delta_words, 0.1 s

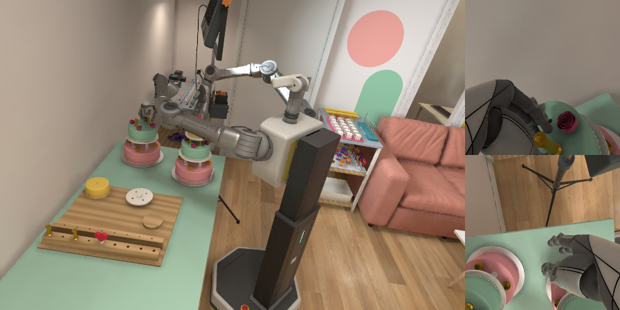R -163 686 1720, -69 41 -59, 31 91 27, 45, tips 26 88 116, 35 145 115, 6 155 121, -23 146 116. L -377 778 1631, -4 100 -1, 99 4 11, 25, tips 15 -29 134, 26 -70 136, 7 -71 135, -11 -45 65. Base. Camera 1027, 7 50 86, 99 -15 0

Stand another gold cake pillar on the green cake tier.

R right 0 close 1t500501500m500500500r500500500 L right 0 open 3t500501500i500498500m500499500r500501505 B500500500
